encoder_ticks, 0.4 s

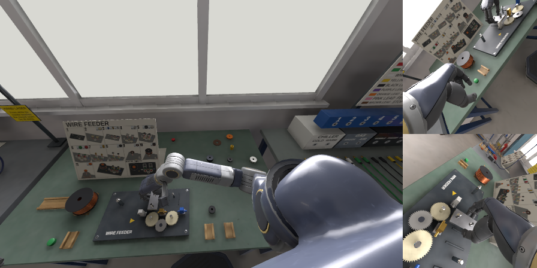R joints 38 39 -83 103 44 -68 -7, 411 8 47, -1 0 -100, 49 87 0, 34, tips 15 22 124, 24 71 126, 6 71 125, -10 43 56, -22 42 51. L joints 88 57 -62 83 86 -95 -64, 402 439 132, 0 0 -100, -62 78 0, 11, tips 14 -28 124, 15 -66 125, 6 -43 74, -10 -40 66, -21 -40 59. Torso joints 631. Base. Head -32 43. Camera 103 -42 647, 62 -38 -69, -52 -85 0
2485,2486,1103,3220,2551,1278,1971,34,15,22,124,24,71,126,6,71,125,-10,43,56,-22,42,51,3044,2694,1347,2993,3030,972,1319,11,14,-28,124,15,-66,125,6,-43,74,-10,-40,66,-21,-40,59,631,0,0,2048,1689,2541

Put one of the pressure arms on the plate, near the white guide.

2492,2474,1091,3209,2542,1292,1960,19,17,50,115,22,57,122,6,56,120,-11,43,55,-22,42,51,3044,2694,1347,2993,3030,972,1319,12,15,-28,124,15,-66,125,6,-44,74,-10,-40,65,-21,-40,59,631,0,0,2048,1689,2541
